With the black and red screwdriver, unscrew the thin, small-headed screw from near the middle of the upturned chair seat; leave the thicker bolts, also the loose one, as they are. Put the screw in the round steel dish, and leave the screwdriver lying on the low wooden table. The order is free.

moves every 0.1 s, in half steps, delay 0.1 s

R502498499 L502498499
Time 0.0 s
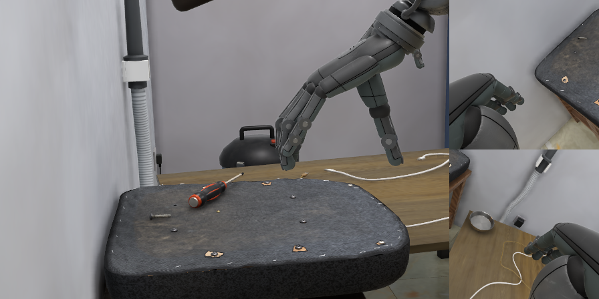C513 R598556712500600500401500515114t518487647i525624648m505625649r485625645l467623622e683548750 L533556488500600500599500485114t518513647i525376648m505376649r485375645l467377622e619552450

hold
Li501500500r500512501l500503501
Li502500500m501500500r500549492l502526508
Li503500500m502500500r502570465l507563495
R503498501 Lm503500500r503561437l509572462
Lm502500500r503529444l505546445
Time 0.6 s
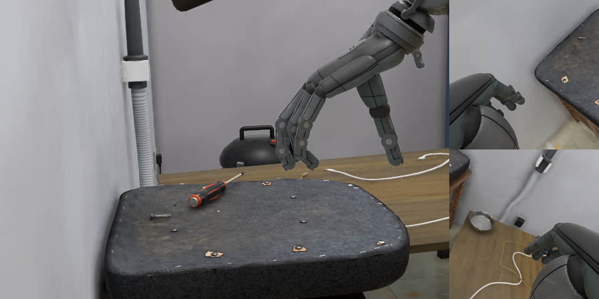C513 R598556712500600500401500515114t518487647i525624648m505625649r485625645l467623622e683548750 L533556487500600500599500485114t518513647i527376649m506376649r485423636l469406630e619552450

Ll502514455
Ll500500480
Lr500500498l501500494
Lr500500499
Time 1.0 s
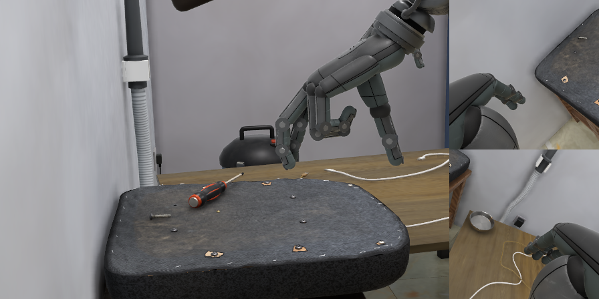C513 R598556712500600500401500515114t518487647i525624648m505625649r485625645l467623622e683548750 L533556487500600500599500485114t518513647i528376648m508376649r488452580l474454574e619552450

R502498499i501500500r500488501l500497501 Ll501499499
Ri502500500m502500500r500451492l502474508
Ri503500500r502430465l507437495 Ll500500499
Rm502500500r503439437l509428462
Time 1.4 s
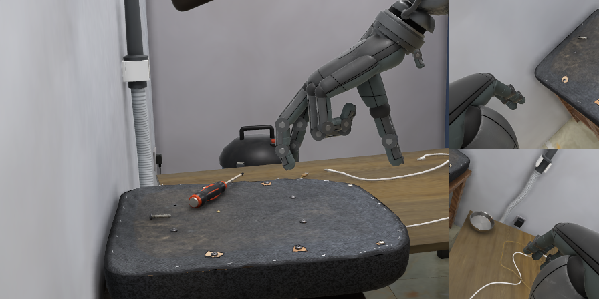C513 R598556712500600500401500515114t518487647i526624649m506625649r485592643l468607628e683548750 L533556487500600500599500485114t518513647i528376648m508376649r488452579l475453571e619552450

Rr503471444l505454445
Rm501500500l502486455
Rl500500480
Ri500499500r500500497l501500494
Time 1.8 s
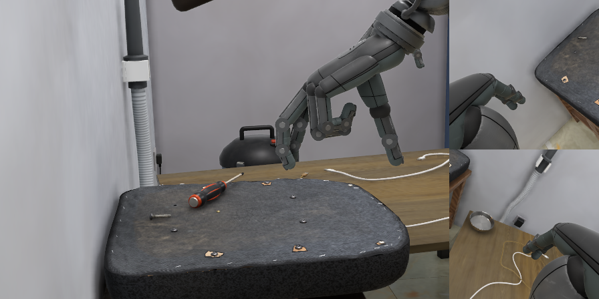C513 R598556712500600500401500515114t518487647i528624648m507625649r488548580l474546575e683548750 L533556487500600500599500485114t518513647i528376648m508376649r488453579l474454571e619552450

R488500487500502504500t500503501i500494501m500496500l501500497
R469504465499502509500t500507501i500491501m500493500
R446508442499504513500t500510501i500489500m500490500
R429510425498504516500t500511500i500489500m500489500
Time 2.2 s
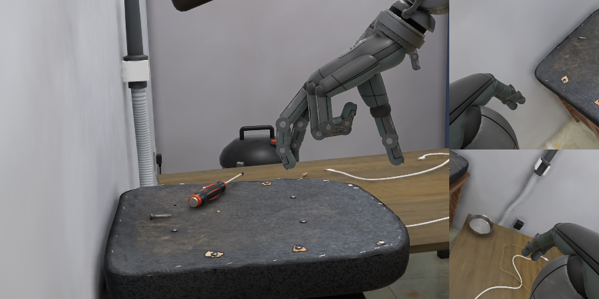C513 R595557709497600500401497516108t518492648i528616650m507620649r488547578l475546571e680551748 L533556487500600500599500485114t518513647i528376648m508376649r488453579l474454571e619552450

R421510415499506518500t500511500i500490500m500489500
R417510413499506520500t500511500i500490500m500489500
R417512411499508520500t500511500i500490500m500489500
R414512410497508520500t500510500i500496500m500490500
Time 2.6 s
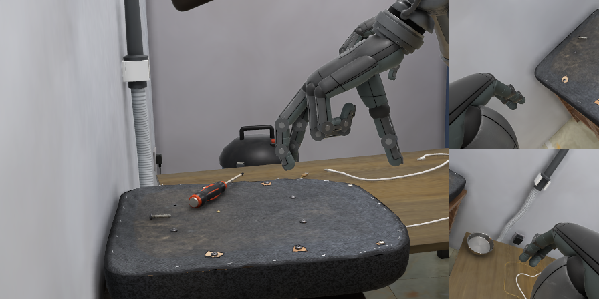C513 R580559695487599499403487520081t518506648i528603649m507606649r488547578l475546571e660569730 L533557487500600500599500485114t518513647i528376648m508376649r488453579l474454571e619552450

R411514407497508520500t500504500i500496500m500495500
R407514404499508520500t500503500m500497500 L503498501
R402514401499508518500
R399514398498508516500t500510499i500495499m500494499r500501498l500501498
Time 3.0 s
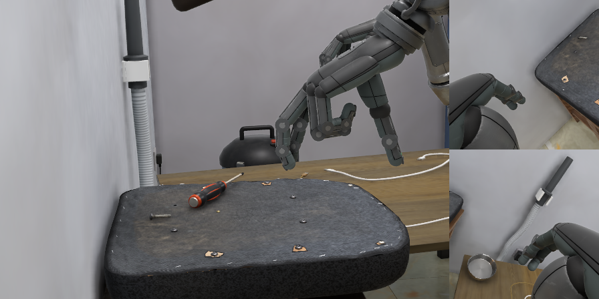C513 R563561678476597498406477525067t518513648i528598649m507598649r488547578l475546571e645583702 L533557487500600500599500485114t518513647i528376648m508376649r488453579l474454571e619552450

R398516397496508512500t500501500i500499500m500499500r500501500l500501500
R395516395497508510500i500501500r500500501l500500501
R395516395497508508500
R394514396496508506500
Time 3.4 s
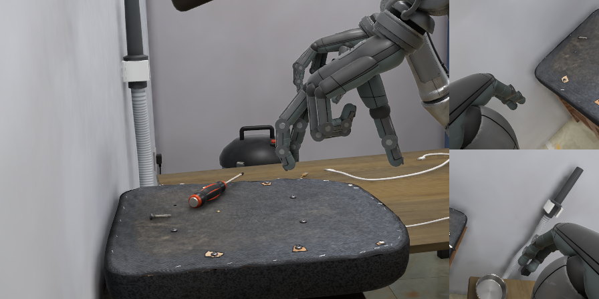C513 R545564660470595497409472530064t518515648i528597649m507597649r488548578l474547571e635588671 L533557487500600500599500485114t518513647i528376648m508376649r488453579l474454571e619552450

R394514398495508504500
R394516398495508504500
R394516398496508501500
R394514398494508502500
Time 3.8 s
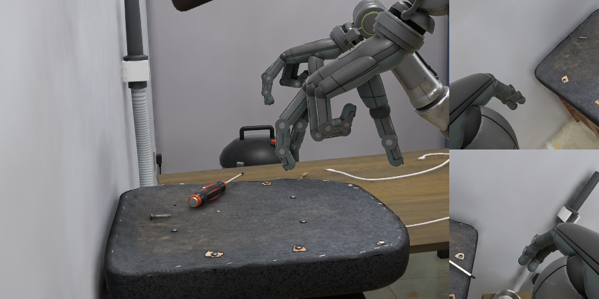C513 R526567642469595496410472535065t518514648i528597649m507597649r488548579l474546571e628583650 L533557487500600500599500485114t518513647i528376648m508376649r488453579l474454571e619552450

R394514398494508502500
R398514403494508502500
R403514408494508502500
R410510416495508504500
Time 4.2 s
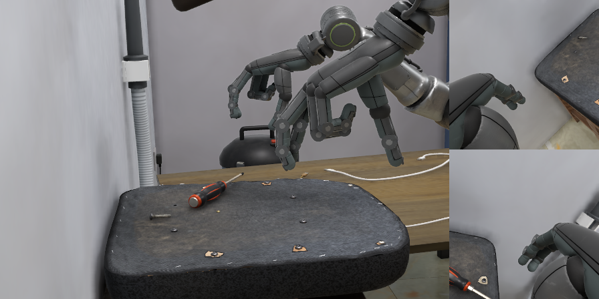C513 R507570623469595494412474539065t518514648i528597649m507597649r488548579l474546571e620571637 L533557487500600500599500485114t518513647i528376648m508376649r488453579l474454571e619552450

R421510426495506504500
R435508440497506503500
R451506457496504501500 L503496501
R467502472
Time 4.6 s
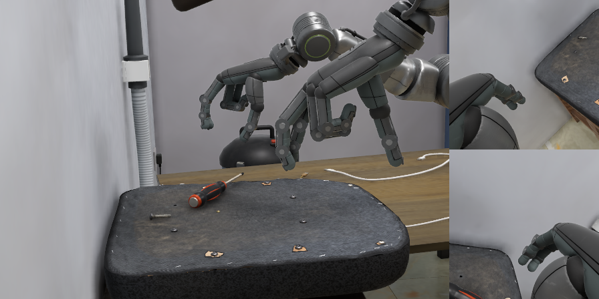C513 R494572610469595494413474543065t518514648i528597649m507597649r488548579l474546571e612556630 L533557487500600500599500485114t518513647i528376648m508376649r488453579l474454571e619552450

R483500490
hold
hold
hold
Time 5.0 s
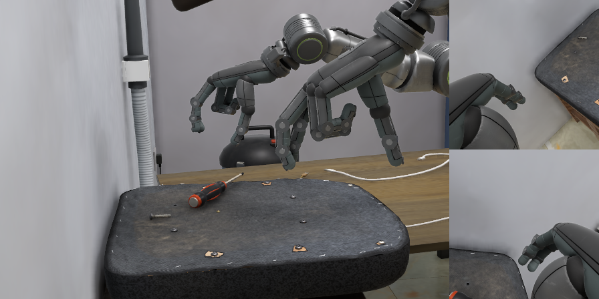C513 R490572607468595493414474544065t518514648i528597649m507597649r488548579l474546571e610549628 L533557487500600500599500485114t518513647i528376648m508376649r488453579l474454571e619552450

hold
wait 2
R504496505
hold
hold
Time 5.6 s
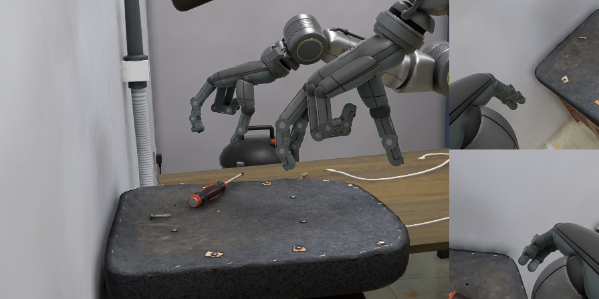C513 R490572607468595493414474544065t518514648i528597649m507597649r488548579l474546571e610549628 L533557487500600500599500485114t518513647i528376648m508376649r488453579l474454571e619552450

hold
R503518503492502497500t500501500i500499500m500499500
R504544505484502491500t500504500i500496500m500496500
R503576507477504486500t500508500i500492500m500492500
R503592507474502484500t500510500i500490500m500490500
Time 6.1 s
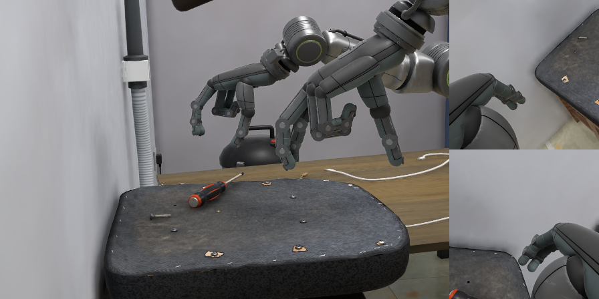C513 R490575608470595490414478545063t518515648i528596649m507596649r488548579l474546571e610550629 L533557487500600500599500485114t518513647i528376648m508376649r488453579l474454571e619552450

R502590506478502487500t500504500i500495500m500495500
R504576505t500503500i500496500m500496500
R503554503i500499500m500499500l501500499
R504536500t500509499i500495500m500495499r500500498l501500498
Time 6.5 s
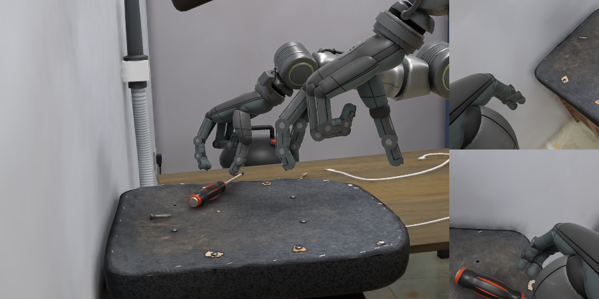C513 R491591608477595478413491549047t518523648i528588649m507587649r488548579l474546571e609550632 L533557487500600500599500485114t518513647i528376648m508376649r488453579l474454571e619552450

R504518500t500502500i500499500m500499500r500501500l501500500
Rt500505499i500497499m500497499r500500499l500500499
Rt500498500i500501500m500502500r500500501l500500501
hold
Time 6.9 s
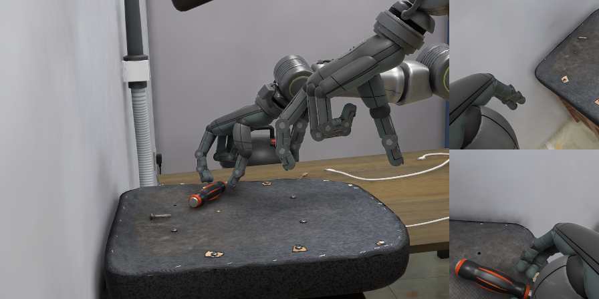C513 R491596608477595477413491549039t518528648i528585649m507584649r488548578l475546571e610551632 L533557487500600500599500485114t518513647i528376648m508376649r488453579l474454571e619552450

Rm500502501
hold
hold
hold
R505496502
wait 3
R504498500
R504502500
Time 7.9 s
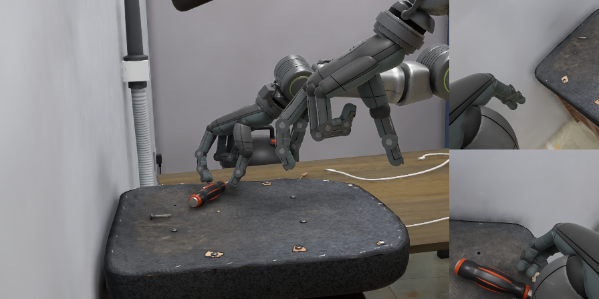C513 R491596608477595477413491549041t518526648i528585649m507586649r488548579l475546571e610551632 L533557487500600500599500485114t518513647i528376648m508376649r488453579l474454571e619552450

R504506500
R505508502
R505508502
R505510502
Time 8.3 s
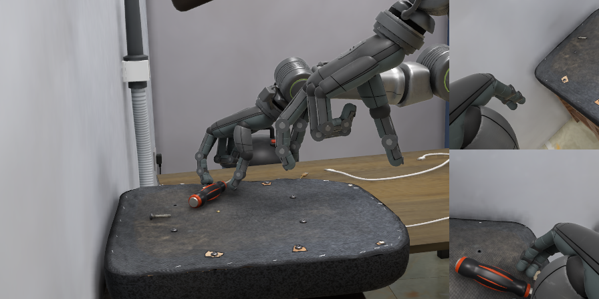C513 R491597608477595478413491549041t518526648i528585649m507586649r488548579l475546571e610551631 L533557487500600500599500485114t518513647i528376648m508376649r488453579l474454571e619552450

R503510501
R503510503
R505506502
R505506502
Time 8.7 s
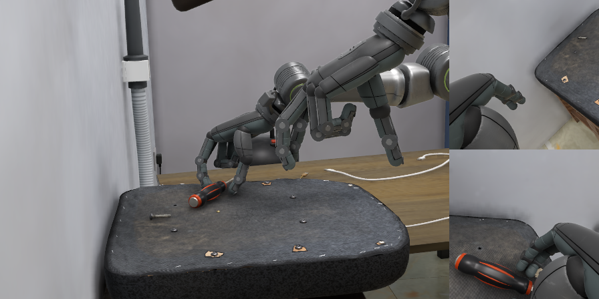C513 R491599608477595477413491549041t518526648i528585649m507586649r488548579l475546571e610551631 L533557487500600500599500485114t518513647i528376648m508376649r488453579l474454571e619552450

R505510502
R505498502
Rt499499501
Rt499498501
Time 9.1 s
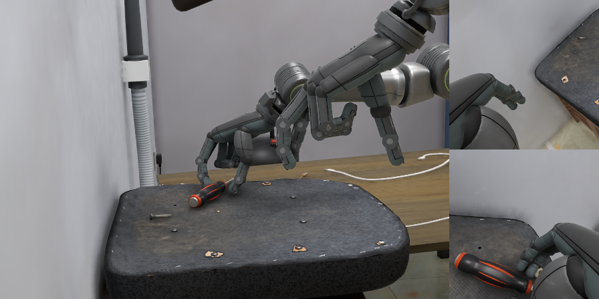C513 R491600608478595477413491549041t519527648i528585649m507586649r488548579l475546571e610551631 L533557487500600500599500485114t518513647i528376648m508376649r488453579l474454571e619552450

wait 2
Rt498498500
Rt498500500i500499500m500498500
R503496501t499505500i500496500m500495500
R503496501497502499500t499508500i500492500m500492500
R501496502t500511500i500490500m500490500
